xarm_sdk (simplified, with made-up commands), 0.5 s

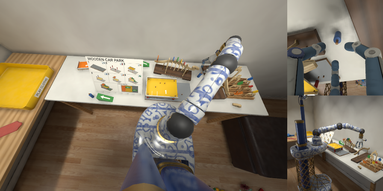R 580 -338 117, -3 12 -99, -81 -59 -5, 46, tips 0 -31 147, 27 16 147, -27 16 146. Base. Camera -1 155 784, 40 3 -92, 7 -100 0
arm.set_servo_cartesian([579.9, -338.2, 116.6, -177.3, 6.6, -53.8])
arm.set_gripper_position(277)
arm.move_thumb(0.0, -31.2, 146.7)
arm.move_index(26.9, 15.6, 146.6)
arm.move_middle(-26.9, 15.8, 146.2)
base.move(0.0, 0.0, 0.0)

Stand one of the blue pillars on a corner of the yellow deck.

arm.set_servo_cartesian([580.0, -338.3, 105.8, -177.4, 6.1, -54.7])
arm.move_thumb(0.0, -31.3, 146.6)
arm.move_index(26.5, 15.2, 146.5)
arm.move_middle(-27.4, 16.5, 146.9)
base.move(0.0, -0.1, 0.0)
